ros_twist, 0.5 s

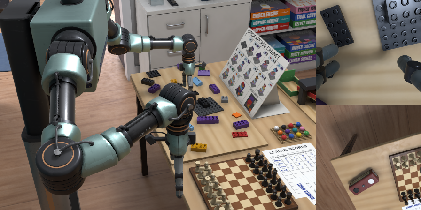R 350 -359 327, 0 0 -100, 0 100 0, 126, tips 0 -75 146, 12 74 147, -12 74 147. L 436 507 82, 0 1 -100, 11 -99 -1, 72, tips 0 45 145, 12 -44 147, -12 -44 147. Base. Camera 319 -1230 1107, -2 84 -54, 100 0 -3

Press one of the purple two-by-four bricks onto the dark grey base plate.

right_twist: {linear: {x: 0.000, y: 0.000, z: 0.000}, angular: {x: 0.00, y: 0.00, z: 0.00}}
right_gripper: {position: 0.126}
right_thumb: {thumb_x: 0.000, thumb_y: 0.000, thumb_z: 0.000}
right_index: {index_x: 0.000, index_y: 0.000, index_z: 0.000}
right_middle: {middle_x: 0.000, middle_y: 0.000, middle_z: 0.000}
left_twist: {linear: {x: -0.150, y: 0.101, z: -0.014}, angular: {x: 0.00, y: 0.00, z: -0.68}}
left_gripper: {position: 0.073}
left_thumb: {thumb_x: 0.000, thumb_y: 0.000, thumb_z: 0.000}
left_index: {index_x: 0.000, index_y: 0.000, index_z: 0.000}
left_middle: {middle_x: 0.000, middle_y: 0.000, middle_z: 0.000}
cmd_vel: {linear: {x: 0.000, y: 0.000}, angular: {z: 0.000}}
